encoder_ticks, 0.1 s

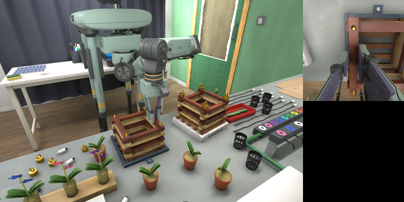R joints -59 109 73 118 65 95 -63, 618 -37 126, 0 0 -100, 0 -100 0, 15. Torso joints 581. Base. Camera 1097 -297 471, -79 41 -46, 47 88 -1
1382,3290,2883,3394,2790,3125,1326,15,581,0,0,2048

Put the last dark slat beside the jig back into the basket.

1381,3290,2883,3395,2791,3124,1326,28,581,0,0,2048
